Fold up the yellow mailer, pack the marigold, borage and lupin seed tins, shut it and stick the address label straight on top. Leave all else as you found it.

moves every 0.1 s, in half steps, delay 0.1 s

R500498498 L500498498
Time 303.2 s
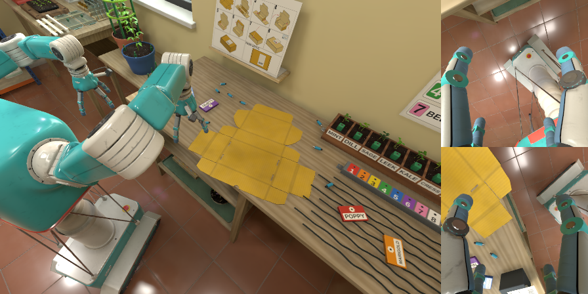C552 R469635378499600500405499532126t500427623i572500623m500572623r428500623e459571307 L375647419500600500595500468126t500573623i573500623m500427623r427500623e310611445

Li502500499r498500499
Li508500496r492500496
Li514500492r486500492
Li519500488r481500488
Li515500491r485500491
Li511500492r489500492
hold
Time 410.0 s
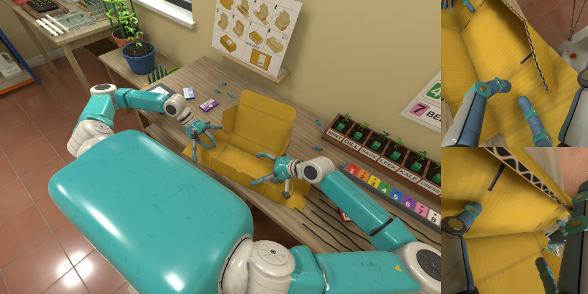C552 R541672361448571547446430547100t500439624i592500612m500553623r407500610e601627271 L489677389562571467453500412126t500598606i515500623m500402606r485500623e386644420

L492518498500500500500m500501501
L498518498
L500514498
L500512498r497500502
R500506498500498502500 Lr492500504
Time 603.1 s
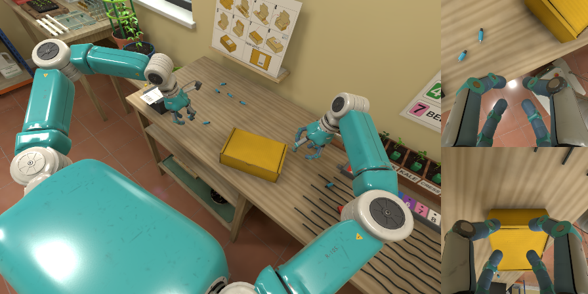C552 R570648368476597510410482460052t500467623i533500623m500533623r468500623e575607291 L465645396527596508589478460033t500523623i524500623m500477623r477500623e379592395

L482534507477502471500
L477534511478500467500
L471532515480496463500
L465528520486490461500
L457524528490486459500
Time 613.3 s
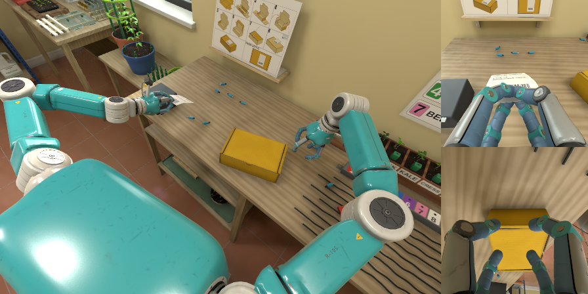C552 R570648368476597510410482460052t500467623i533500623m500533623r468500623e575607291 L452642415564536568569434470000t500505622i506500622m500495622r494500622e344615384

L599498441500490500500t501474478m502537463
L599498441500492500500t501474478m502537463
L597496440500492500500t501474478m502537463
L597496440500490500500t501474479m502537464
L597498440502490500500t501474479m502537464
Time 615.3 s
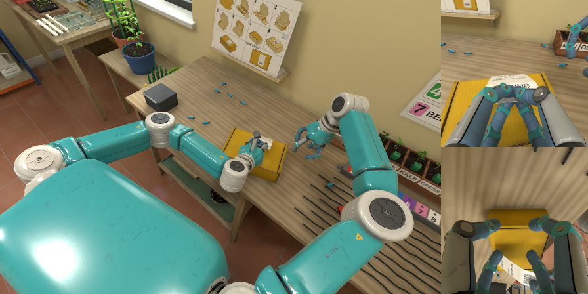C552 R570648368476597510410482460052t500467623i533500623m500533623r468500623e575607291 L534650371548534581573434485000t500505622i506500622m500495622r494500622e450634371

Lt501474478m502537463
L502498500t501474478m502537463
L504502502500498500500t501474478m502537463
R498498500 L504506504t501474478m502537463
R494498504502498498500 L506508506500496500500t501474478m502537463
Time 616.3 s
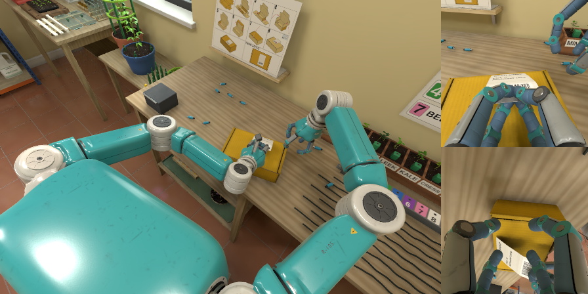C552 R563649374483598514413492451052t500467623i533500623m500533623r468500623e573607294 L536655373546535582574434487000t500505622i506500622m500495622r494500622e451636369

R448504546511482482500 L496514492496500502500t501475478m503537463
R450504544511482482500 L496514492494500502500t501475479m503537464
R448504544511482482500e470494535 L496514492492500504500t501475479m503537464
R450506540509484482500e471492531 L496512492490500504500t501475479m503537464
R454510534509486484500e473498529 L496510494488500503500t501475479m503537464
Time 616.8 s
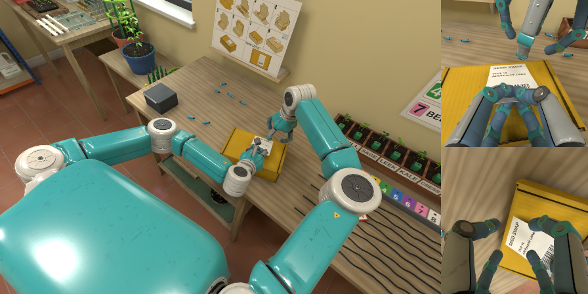C552 R549651387496597523423511437052t500467623i533500623m500533623r468500623e566606303 L535660371545540580575435490000t500505622i506500622m500495622r494500622e451638368

R459522524506492490500 L496508494490500504500t501475479m503537464
R465530514502496496500 L498504496492500504500t501475479m503537464
R476532505 Lt501475479m503537464r534500463
R488528501 Lt502475479m503537464
R494526500 L498498498t502475479m503537463
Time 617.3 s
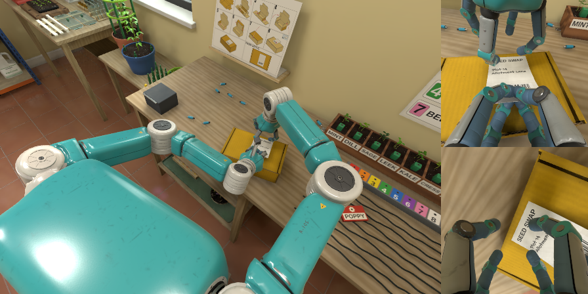C552 R540660392501597526428518433052t500467623i533500623m500533623r468500623e561609309 L535662370544547577577436495000t500505622i506500622m500495622r494500622e451639368

R498524498 Lt502475479m503537464
R498516498 Lt502475479m503537464
R500510498 Lt502475479m503537464
R500504498 Lt502475479m503537464
L500498498t502475479m503537464
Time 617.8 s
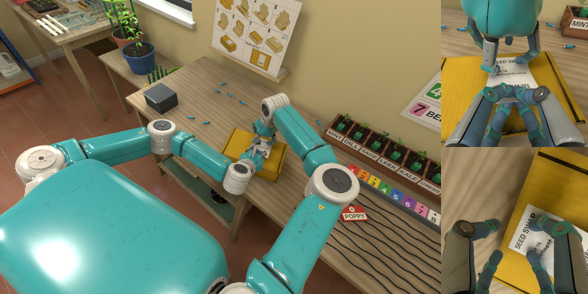C552 R540664392501597526428518433051t500467623i533500623m500532622r468500623e561612309 L534662370544547577577436495000t500505622i506500622m500495622r494500622e451640368

R500504500m500501501 Lt502475479m503537464
Lt502475479m503537464
Ri501500501m500502501 Lt501482486i469500472
Lt500505497i498500496
Lt500511498i508500500r534500464
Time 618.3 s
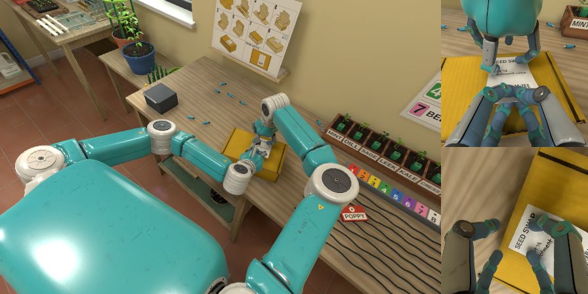C552 R540664392501597525428518433051t500467623i533500623m500532623r468500623e561612309 L534662370544547577577436495000t500506622i506500622m500495622r495500622e451640368

Lt500511498i508500500
Lt500511497i508500499
Rm500502502 Lt500515500i508500499
Lt500510502i508500499
Rm500503502 Lt500506504i512500501
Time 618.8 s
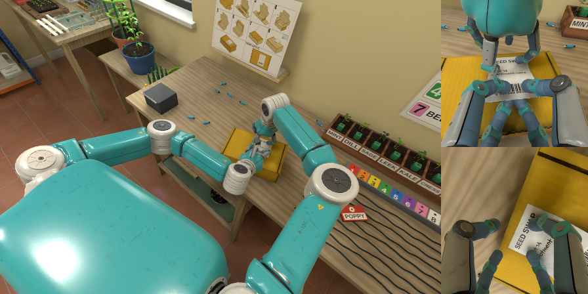C552 R540664392501597525428518433051t500467623i533500623m500532623r468500623e561612309 L534662370544547577577436495016t500526619i518500621m500496622r496500621e451640368

Li511500502
Ri502500501 Lt500501502i508500502
hold
Rm500504501
hold
hold
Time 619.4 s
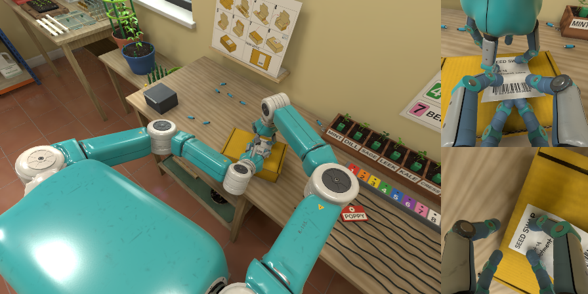C552 R540664392500597525428518433051t500467623i533500623m500532623r468500623e561612309 L535662370544547577577436495019t500528623i528500623m500496622r496500621e451640368

L498498498
L498498496
Rm500504501 L496498490
L493498484
Ri503500500m500504501 L491498480
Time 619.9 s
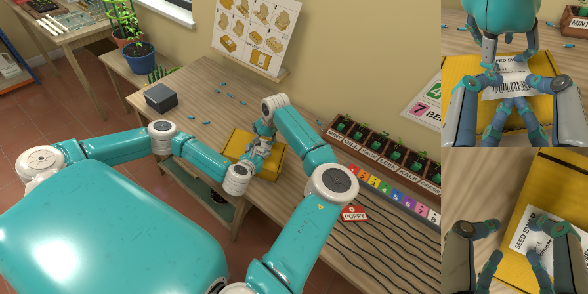C552 R540664392501597525428518433052t500467623i533500623m500533623r468500623e561612309 L534662368544547577577436495019t500528623i528500623m500496622r496500621e451640368

Rm500505501 L489498477
L487496471
L488494467
L489494471
L491494482
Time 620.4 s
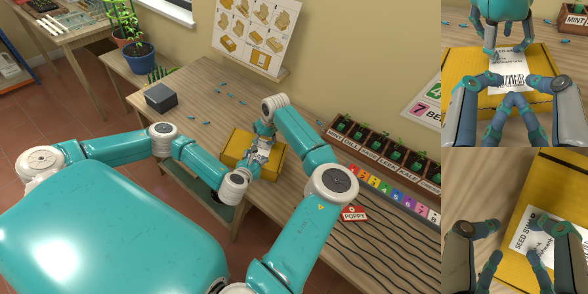C552 R540664392501597525428518433052t500467623i533500623m500533623r468500623e561612309 L531662361544547577576436495019t500528623i528500623m500496622r496500621e452640366

L494496490
hold
hold
R500498498 L488492503500500502500t500496500i496500500m500529472r527500473
R500490498 L472484507t500504500i504500500m500502493r498500495
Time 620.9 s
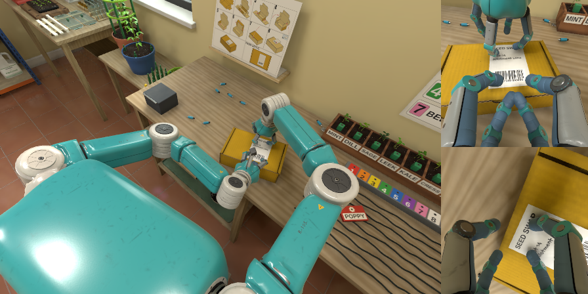C552 R540664392501597525428518433052t500467623i533500623m500533623r468500623e561612309 L529661359544547577577436495018t500527623i528500623m500496622r495500621e452640366

R498482498500502500500i502500501m500505501 L449474512498502504500t500514500i513500500m500469501r464500502
R496474496498504500500i499500500m500501500 L431468519496504506500t500520500i519500500m500461502r457500503e458502548
R497480486490516504500m500497499 L424470536496504506500m500460503e443506557
R495492476482530507500m500496499 L423472552496504504500r480500500
R495500470476540505500 L423476564496504504500m500488500
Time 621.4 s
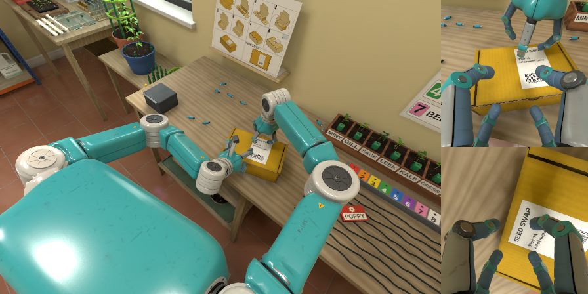C552 R540660389501598518420511442054t500467623i534500623m500535623r468500623e559609310 L512654367545551573579439495075t500546623i544500623m500457623r455500623e440640379

R492502468474540505500i499500500 L423478570496502504500e415480568
R493504476482528503500 L425478573496502504500m500499500e409450568
R497508484490516502500 L427476573496504502500e397426565
R498512490 L424478575496502502500r501500500e389434553
R498516496 L429480571496502504500e394460535
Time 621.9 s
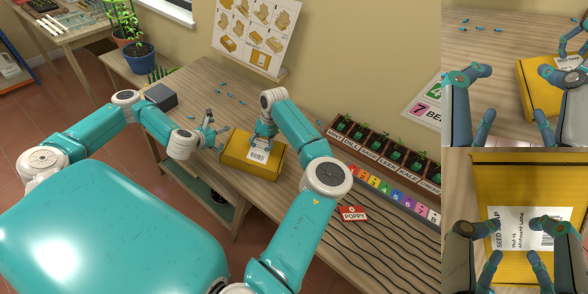C552 R539662383501600503408502460053t500467623i533500623m500534623r468500623e557609311 L493649385546555570580441494080t500547623i546500623m500453623r453500623e419631394

R500516498 L445482553
R498514498 L464488534498502502500
R498508498 L481492515
R498502500 L494496504
R500494500
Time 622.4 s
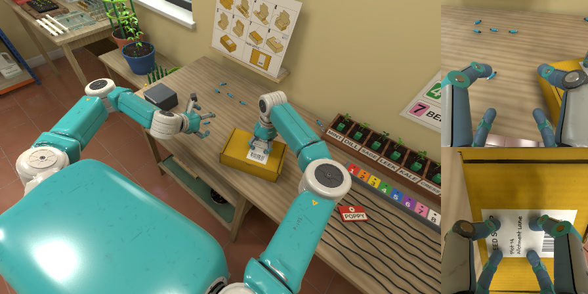C552 R539665383501600503408502460052t500467623i533500623m500533623r468500623e558611311 L482647396546557568581442494080t500547623i546500623m500453623r453500623e399624400

R498486498
R496482490e506484494
R493484482
R491494478
R491502478
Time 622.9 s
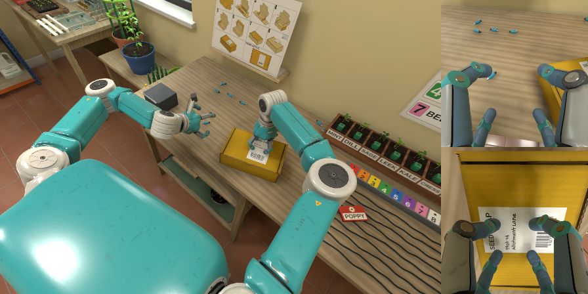C552 R538663381501600503408502460052t500467623i533500623m500533623r468500623e559609310 L482647396545557568581442494080t500547623i546500623m500453623r453500623e399624400

R493510484
R496514494
R498512500
hold
R500498498
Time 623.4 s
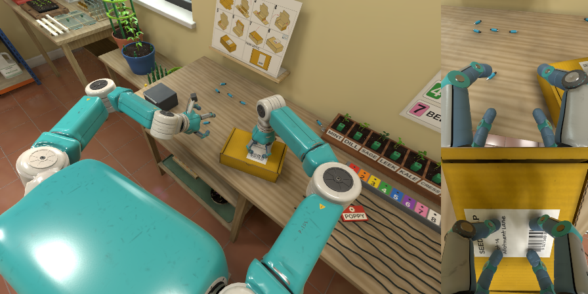C552 R537666378501600503408502460052t500467623i534500623m500533623r468500623e561610308 L482647396545557568581442494080t500547623i546500623m500453623r453500623e399624400

R500492498
R498484494
R494480490
R491486482
R489498475
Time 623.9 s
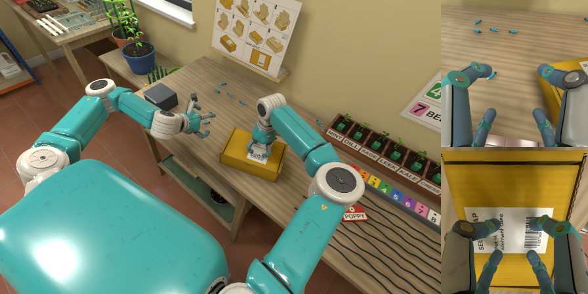C552 R536663377501600503408502460052t500467623i533500623m500533623r468500623e562609308 L482647396545557568581442494080t500547623i546500623m500453623r453500623e399624400

R493508482
R496512490
R498512496
R498508498
R498500498
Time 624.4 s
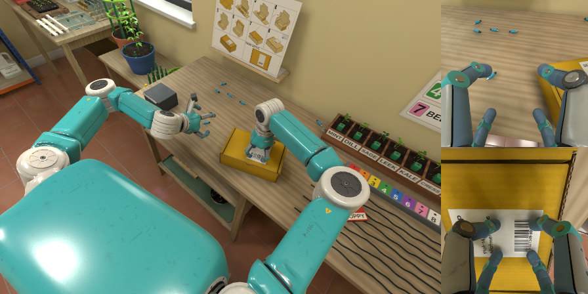C552 R535666374501600503408502460052t500467623i533500623m500533623r468500623e564610306 L482647396545557568581442494080t500547623i546500623m500453623r453500623e399624400

R498496498
R498484500
R500472498
R506460498
R518454497502500502500
R551456490502500508500e519480475
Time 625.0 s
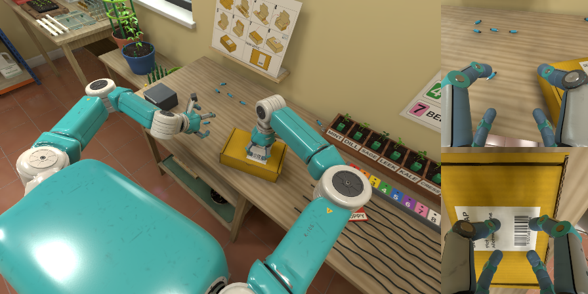C552 R535661374501600503408502460052t500467623i533500623m500533623r468500623e564608305 L482647396545557568581442494080t500547623i546500623m500453623r453500623e399624400

R583460484503500514500
R603464481505500518500
R609468479505500518500
R609466479505500518500
R603466481503500516500
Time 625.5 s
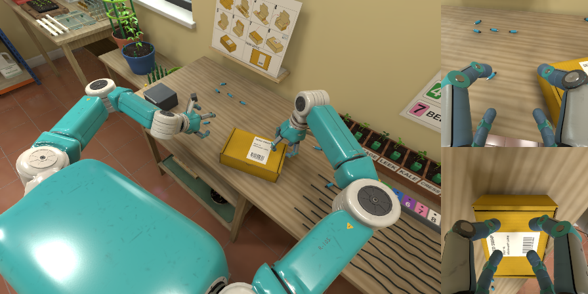C552 R560650370486599507409490460052t500467623i533500623m500533623r468500623e573606293 L482647396545557568581442494080t500547623i546500623m500453623r453500623e399624400

R591470482503500514500
R569478487503500512500
R536488492
hold
hold
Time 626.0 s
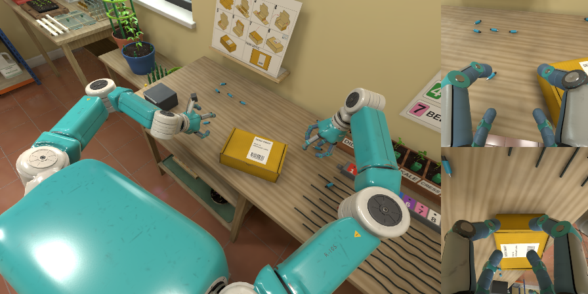C552 R578645367475596510410481460052t500467623i533500623m500533623r468500623e574606292 L482647396545557568581442494080t500547623i546500623m500453623r453500623e399624400

hold
R504492498t500495500i504500500m500504500r495500500 L496492502t500504500i505500500m500496500r496500500
R510486500t500487500i512500500m500513500r487500500 L492486508t500512500i513500500m500488500r488500500
R516480501t500479500i520500500m500521500r479500500 L485480513t500512500i513500500m500488500r487500500
R522476501t500478500i523500500m500523500r477500500 L483476515r491500500
